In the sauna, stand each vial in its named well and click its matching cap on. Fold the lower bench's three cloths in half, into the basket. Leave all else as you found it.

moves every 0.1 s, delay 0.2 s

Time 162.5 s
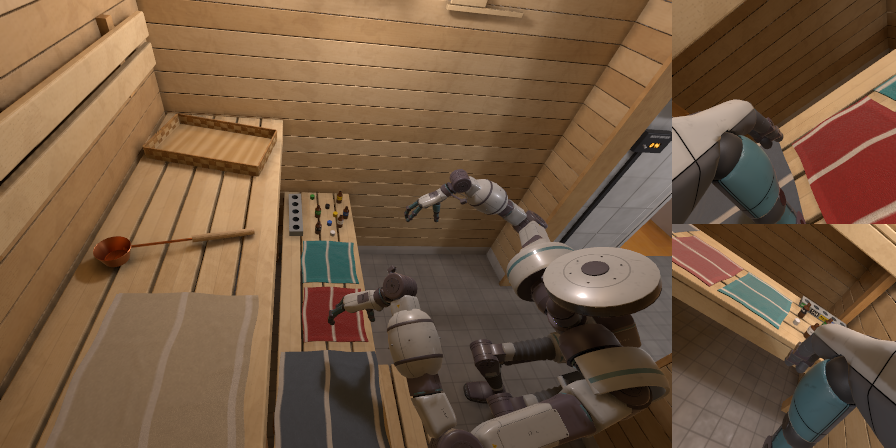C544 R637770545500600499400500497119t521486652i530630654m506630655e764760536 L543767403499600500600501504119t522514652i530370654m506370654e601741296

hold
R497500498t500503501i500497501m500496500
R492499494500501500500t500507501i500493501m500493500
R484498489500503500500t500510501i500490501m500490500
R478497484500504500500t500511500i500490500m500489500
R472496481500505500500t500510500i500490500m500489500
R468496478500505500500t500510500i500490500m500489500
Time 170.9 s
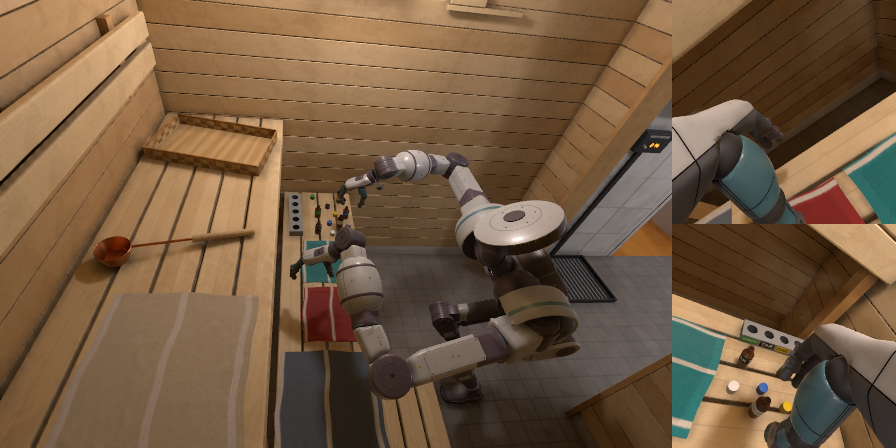C544 R549763558500600500403500526060t521517653i530598654m506598654e676729602 L506767449499600500600501504119t522514652i530370654m506370654e564741342

B503497500
B502497500
B502497500
B500501500
hold
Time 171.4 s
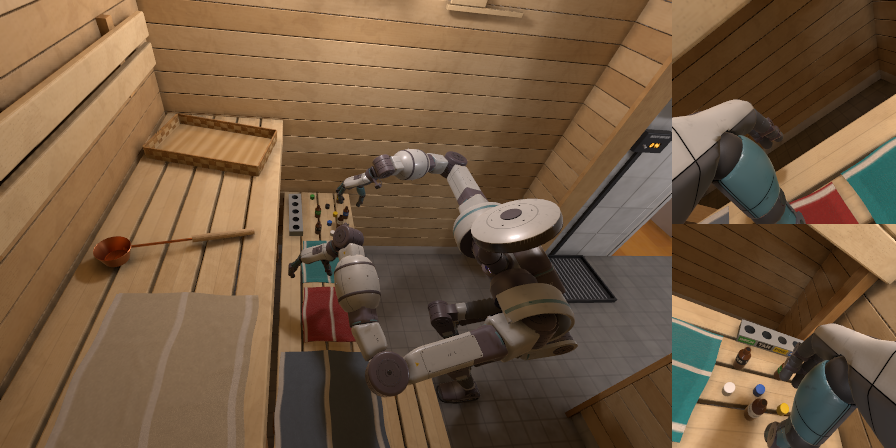C544 R547763560500600500403500526060t521517653i530598654m506598654e674729604 L504767451500600500600500504119t522514652i530370654m506370654e562741345

hold
hold
hold
hold
hold
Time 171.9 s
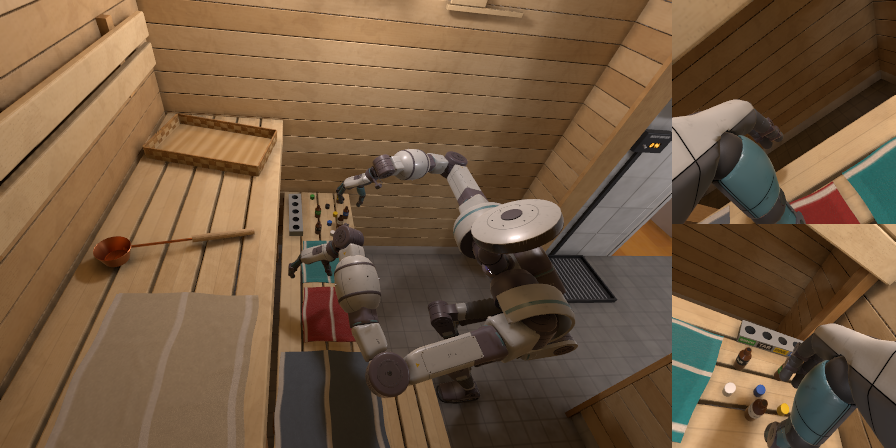C544 R547763559500600500403500526060t521517653i530598654m506598654e674729604 L505767451499600500600501504119t522514652i530370654m506370654e562741344

hold
hold
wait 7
B499502500
B497504500
B496505500
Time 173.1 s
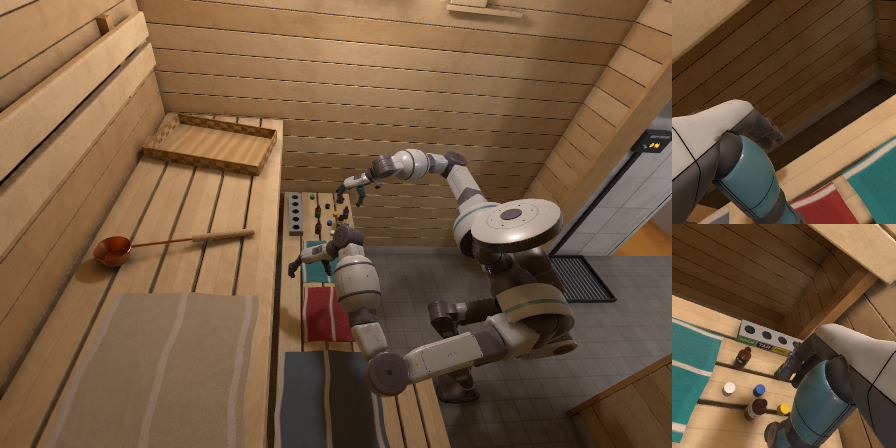C544 R547763559500600500403500526060t521517653i530598654m506598654e674729603 L505767451499600500600501504119t522514652i530370654m506370654e562741344

hold
B501499500
hold
Re498507499
hold
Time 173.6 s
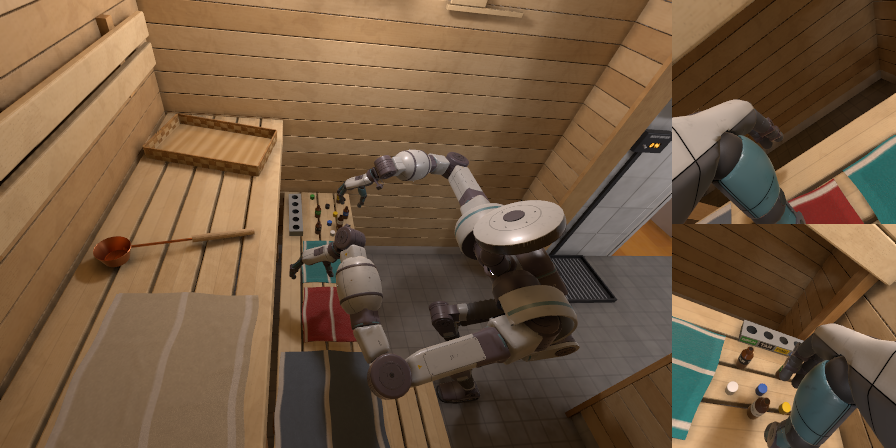C544 R548763558500600500403500526060t521517653i530598654m506598654e675729603 L505767450499600500600501504119t522514652i530370654m506370654e563741343

R501498500e499511499
Re499511499
Re498512499
R500500500e496511498
Re497512498
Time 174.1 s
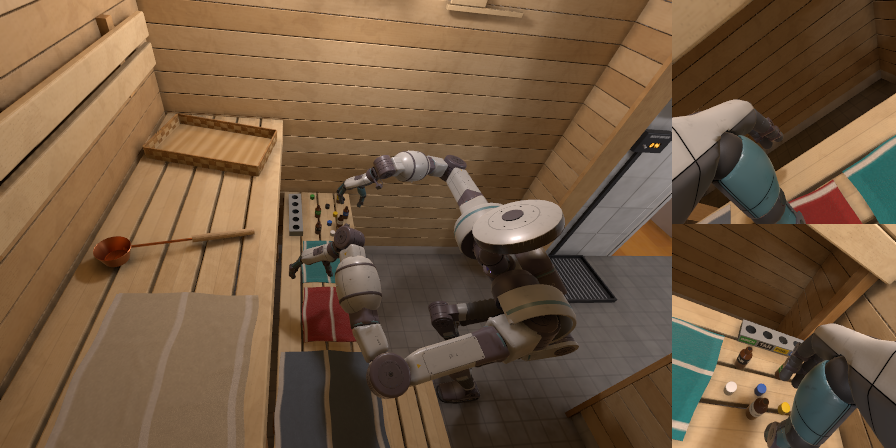C544 R548763558500600500403500526060t521517653i530598654m506598654e674735602 L505767450499600500600501504119t522514652i530370654m506370654e563741343

Re497511498
Re497513498
R500500501e498515498
Re496515497
Re496515497
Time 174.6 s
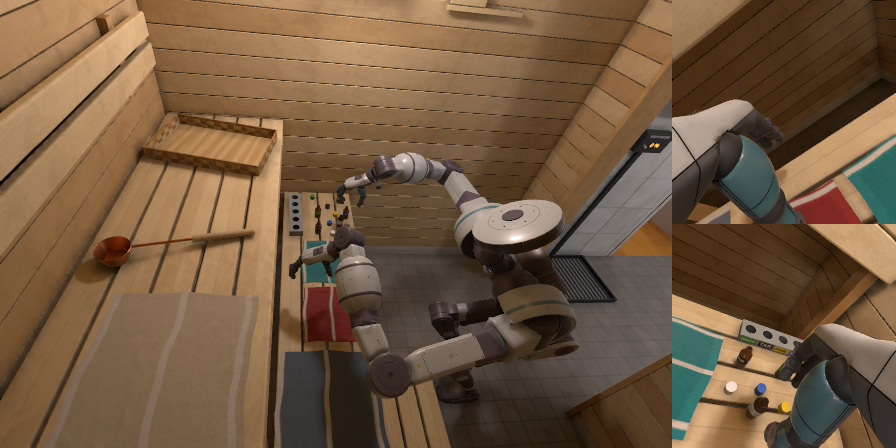C544 R548763558500600499403500526060t521517653i530598654m506598654e673741601 L505767450499600500600501504119t522514652i530370654m506370654e563741343

R500500500e496515497
Re495518496
R500500501e494520495
Re492521494
Re492523493
